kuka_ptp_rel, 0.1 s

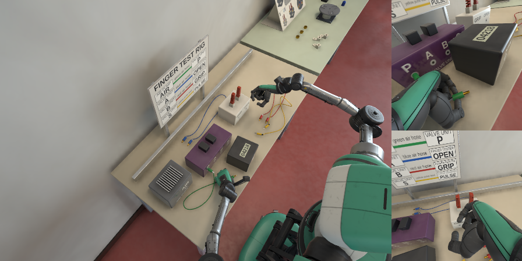R joints 40 80 -20 99 -90 59 -128, 553 -378 236, 16 62 -77, 90 -41 -15, 11, tips 17 29 106, 17 66 108, 6 43 74, -10 40 66, -22 39 59. L joints 86 31 -107 101 -130 30 -108, 473 -63 -4, -17 -35 -92, -89 46 -1, 4, tips 18 -32 106, 18 -58 108, 6 -43 74, -10 -40 66, -22 -39 59. Torso joints 235. Base. Camera 305 372 1185, 35 -40 -85, -80 -60 -5

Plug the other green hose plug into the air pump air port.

L: PTP_REL {A1 0.07, A2 0.10, A3 0.00, A4 0.12, A5 0.05, A6 0.03, A7 -0.02}
L: GRIP(0.0)
L: SET_thumb({thumb_x -0.4, thumb_y 1.0, thumb_z 0.7})
